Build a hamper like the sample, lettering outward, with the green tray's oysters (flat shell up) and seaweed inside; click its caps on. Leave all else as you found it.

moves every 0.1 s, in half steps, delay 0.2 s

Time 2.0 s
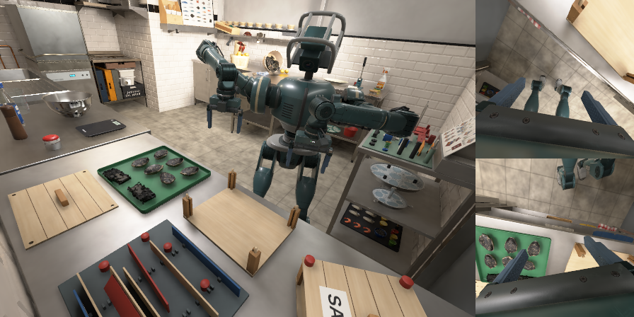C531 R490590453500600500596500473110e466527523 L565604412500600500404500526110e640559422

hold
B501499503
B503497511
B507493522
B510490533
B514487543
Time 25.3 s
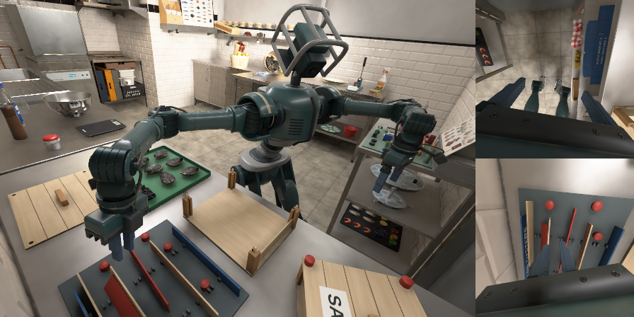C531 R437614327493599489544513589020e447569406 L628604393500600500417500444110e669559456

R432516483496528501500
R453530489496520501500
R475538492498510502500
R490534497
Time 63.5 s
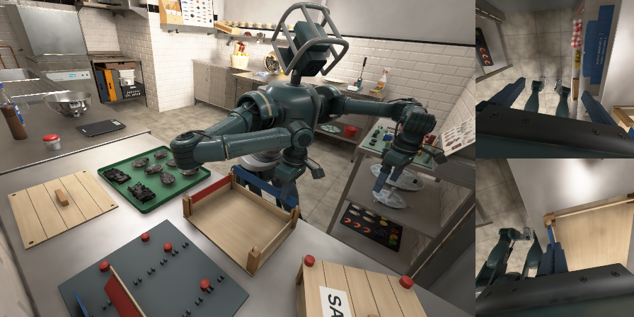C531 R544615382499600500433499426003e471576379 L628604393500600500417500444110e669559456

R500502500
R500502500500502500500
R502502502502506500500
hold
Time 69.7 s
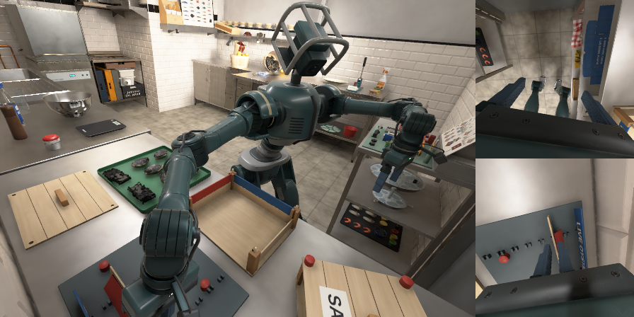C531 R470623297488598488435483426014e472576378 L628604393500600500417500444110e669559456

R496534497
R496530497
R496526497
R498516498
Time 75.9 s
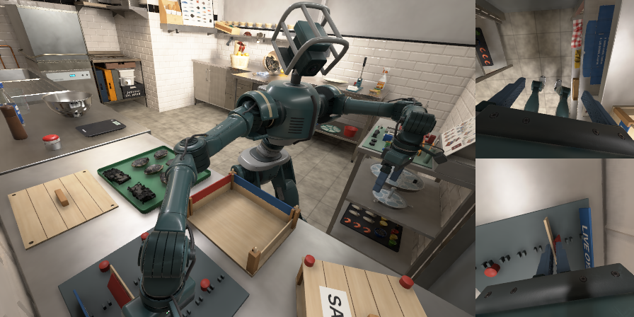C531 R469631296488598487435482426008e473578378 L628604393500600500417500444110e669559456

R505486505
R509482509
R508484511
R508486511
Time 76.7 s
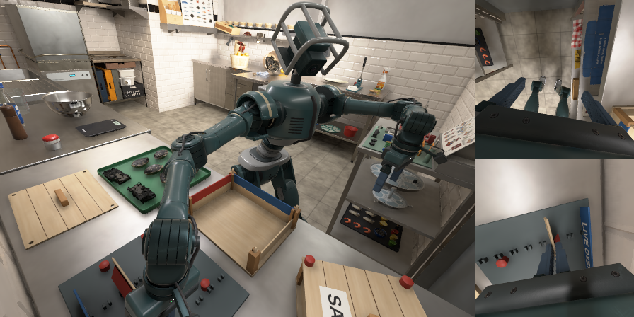C531 R471624298488599488435484426007e471576379 L628604393500600500417500444110e669559456

R506426511
R516430525
R531446547503502496500
R544462567507502495500
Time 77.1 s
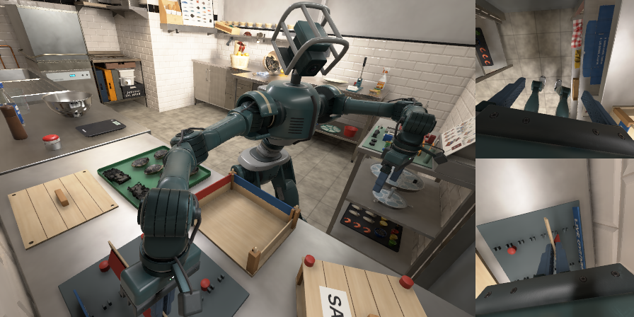C531 R473609300489599488435484426007e470572379 L628604393500600500417500444110e669559456

R554482583509500495500
R561496590507500493500
R563502593507502491500
R563502593509502491500
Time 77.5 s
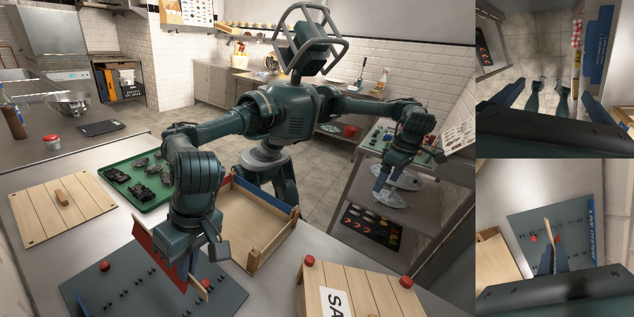C531 R484604316492599492434488426003e461571387 L628604393500600500417500444110e669559456

R565502593509502493500
R563502593509500493500
R559502588507500493500
R553504579507502493500
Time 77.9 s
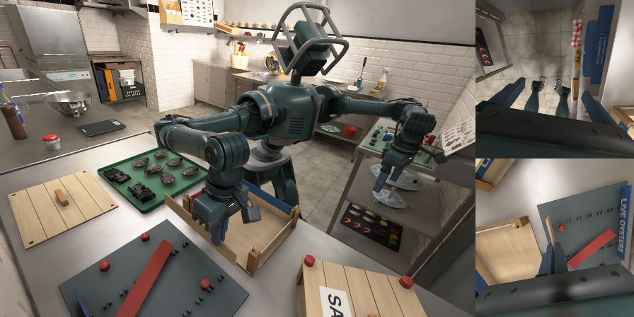C531 R497603334496600496433495426003e455569394 L628604393500600500417500444110e669559456

R537516552507502495500
R520526527
R509520509
hold
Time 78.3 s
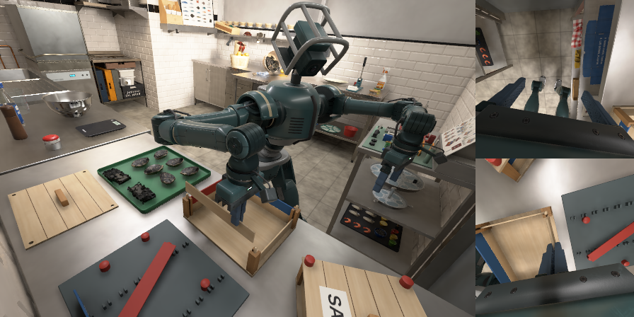C531 R505606346499600500432500426003e453568397 L628604393500600500417500444110e669559456

hold
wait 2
R501504496499500496500
R501508494497500495500
R499514496
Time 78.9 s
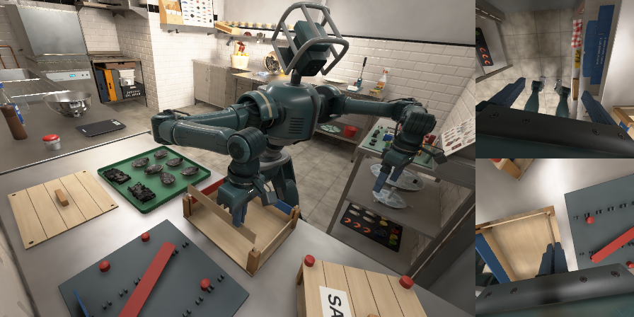C531 R505607346501600500432500426003e453568397 L628604393500600500417500444110e669559456

R500518500498500498500
R500520500
R500518500
R500516500
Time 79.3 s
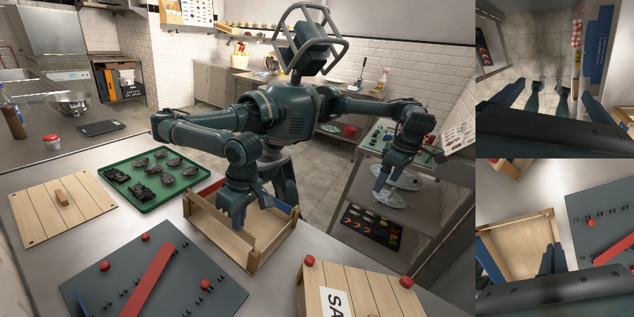C531 R505611345503600498432500427003e452567399 L628604393500600500417500444110e669559456

R500512500
R500508500500498500500
R500504498500496500500
R500502498
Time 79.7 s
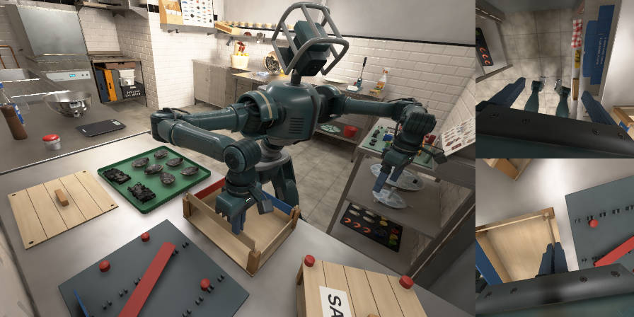C531 R505613345502600498433500426003e451567399 L628604393500600500417500444110e669559456

hold
R500502500500502500500
R502502502500504500500
R502502502500504500500
R500502500
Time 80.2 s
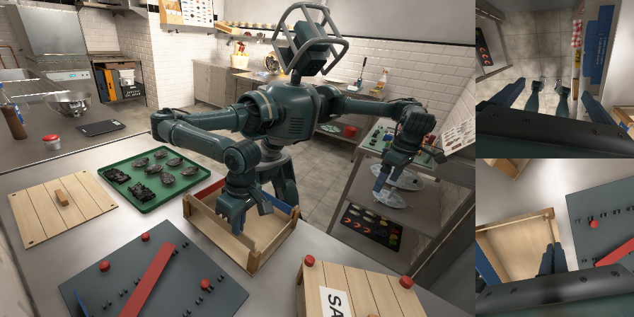C531 R505614345502600498432500427003e451567399 L628604393500600500417500444110e669559456

R500504500
R500506500500500500500
R500504500500498500500
R500502500
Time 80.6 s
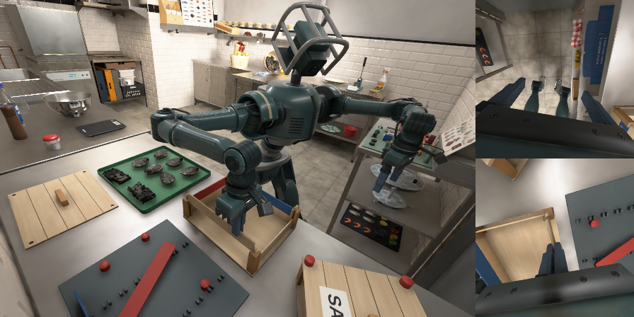C531 R505615345502600499432500427003e451567399 L628604393500600500417500444110e669559456

hold
hold
R500504500
R500510500
R500512500
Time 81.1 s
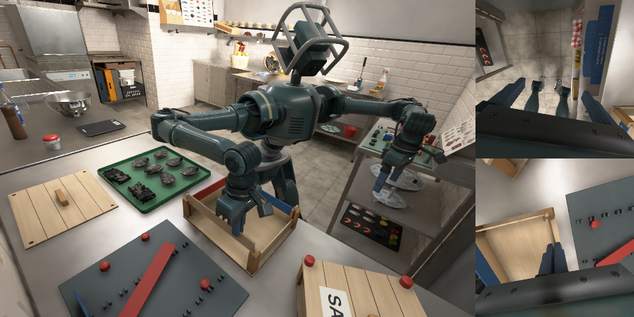C531 R505615345502600499432500426003e451567399 L628604393500600500417500444110e669559456

R500508500
R500504500
hold
hold
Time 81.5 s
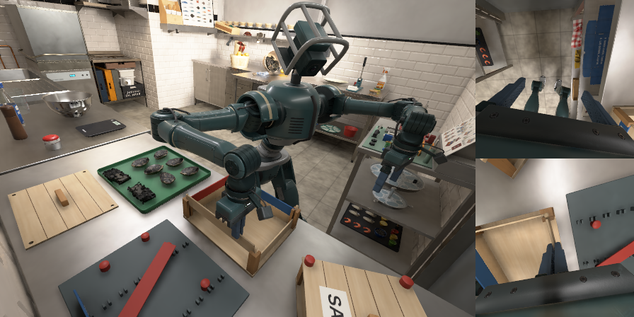C531 R505617345502600499432500426003e451567399 L628604393500600500417500444110e669559456

hold
R500514500
R500530500
R500544502
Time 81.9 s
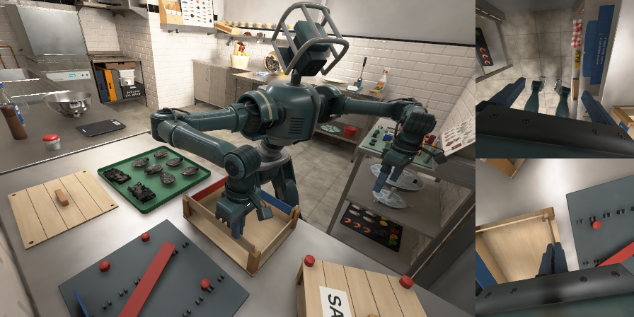C531 R505618345502600499432500426003e451567399 L628604393500600500417500444110e669559456

R500550502
R500544500
R502534500
R500524500
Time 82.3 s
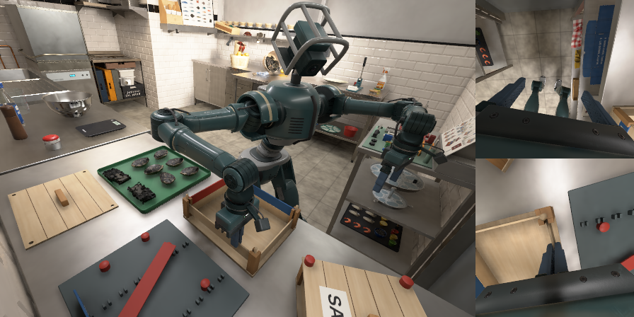C531 R505627345502600499432500426003e451567399 L628604393500600500417500444110e669559456

R500516500
R500508500
hold
hold
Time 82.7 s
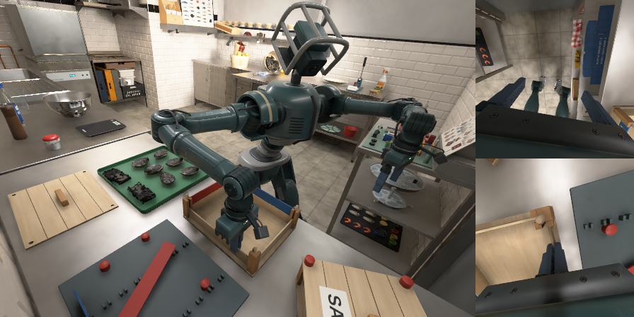C531 R505631346501600499433500426003e452568399 L628604393500600500417500444110e669559456

R500502500498500498511
hold
R500502500
hold
hold
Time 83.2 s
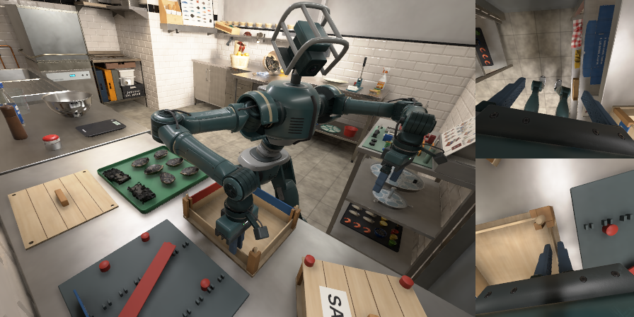C531 R505631346502600498433500426014e451567399 L628604393500600500417500444110e669559456

hold
R500482500e496504501
R498462498500502500500e496506501
R489440494500514498500
R477432488500528498500
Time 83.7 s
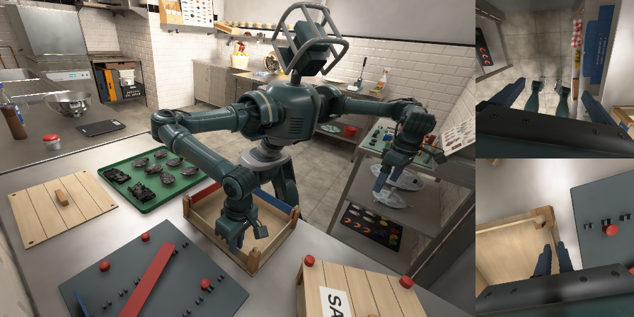C531 R505629346502600498432500426014e451568400 L628604393500600500417500444110e669559456

R462450482498546498500
R449474474497560495503
R442492471497566495500
R442498471497568495500
